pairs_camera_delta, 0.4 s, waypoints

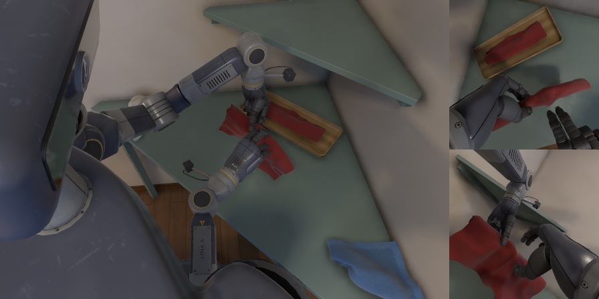R 93 -16 786, 54 -25 80, 38 -78 -50, 55, tips 15 12 124, 23 82 125, 6 82 125, -10 40 66, -21 39 59. L 88 -67 836, -22 94 28, -46 15 -88, 9, tips 16 -31 125, 24 -56 126, 7 -55 126, -10 -43 56, -22 -42 51. Base. Camera 776, -5 -59 -81

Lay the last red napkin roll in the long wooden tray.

R: position x=+22 y=-18 z=+38 rotation rx=+0.7 ry=-0.4 rz=+0.1 grip=+1 thumb thumb_x=+0 thumb_y=+0 thumb_z=+0 index index_x=+0 index_y=+0 index_z=+0 middle middle_x=+0 middle_y=+0 middle_z=+0 ring ring_x=+0 ring_y=+0 ring_z=-1 little little_x=+0 little_y=+0 little_z=-1 | L: position x=+0 y=+0 z=+0 grip=-9 thumb thumb_x=+1 thumb_y=-18 thumb_z=-6 index index_x=-1 index_y=+8 index_z=-3 middle middle_x=-1 middle_y=+9 middle_z=-4 ring ring_x=-1 ring_y=+0 ring_z=+0 little little_x=+1 little_y=+1 little_z=+0 | base forward=+0 left=+0 turn_left=+0.0
